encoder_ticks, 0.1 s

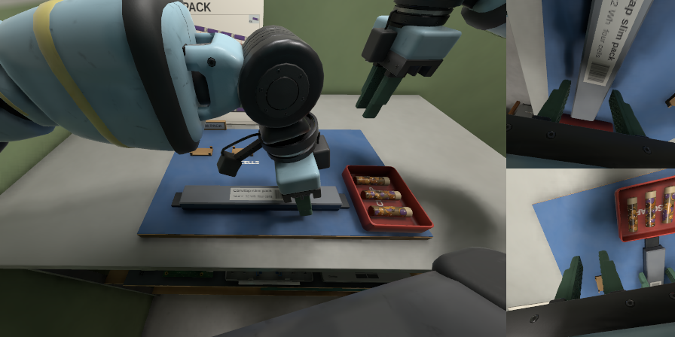R joints 148 54 -81 104 -71 112 -22, 481 -291 142, 1 0 -100, -97 23 -1, 24. L joints 143 2 -89 100 108 -70 -5, 382 -139 44, -7 -32 -95, 97 -23 0, 54. Torso joints 246. Base. Head -13 49. Camera 238 -17 303, 64 -14 -75, -22 -98 0
3731,2665,1128,3234,1242,3317,1794,24,3676,2074,1039,3188,3280,1251,1986,54,246,0,0,2048,1905,2603

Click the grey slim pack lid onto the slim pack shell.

3730,2666,1128,3234,1242,3317,1795,24,3683,2074,1050,3182,3290,1239,1983,54,246,0,0,2048,1905,2602
